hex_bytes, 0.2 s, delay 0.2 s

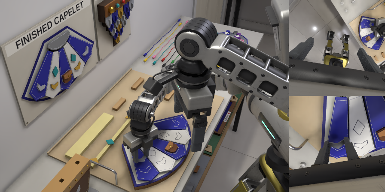R -16 899 778, -1 100 0, 78 1 62, 35. L 89 500 518, 0 100 0, -21 0 98, 110. Base. Camera 1800, 0 63 78, 100 0 0

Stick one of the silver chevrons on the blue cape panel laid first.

7BE80483A7E87FA8BBC39800800800800800800000800800800
